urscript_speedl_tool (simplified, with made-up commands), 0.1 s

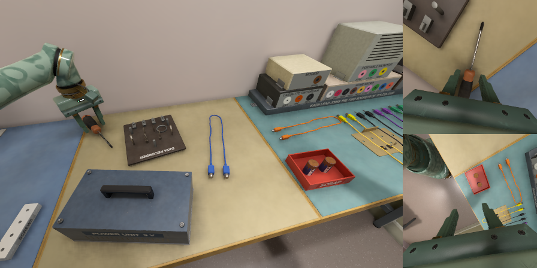R 359 126 232, -1 100 0, 1 0 100, 55. L -365 376 447, 1 100 0, -68 0 -73, 44. Base. Head 0 43. Camera 1252, 0 68 73, 100 0 0

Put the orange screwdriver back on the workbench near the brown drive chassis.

right: speedl(in_tool([0.000, 0.000, 0.000, 0.00, 0.00, 0.00]), a=5)
right: rq_move(127)
left: speedl(in_tool([0.037, 0.024, -0.209, 0.00, 0.00, 0.00]), a=5)
left: rq_move(153)
set_base([0.000, 0.000, 0.00])
set_head([0.00, 0.00])
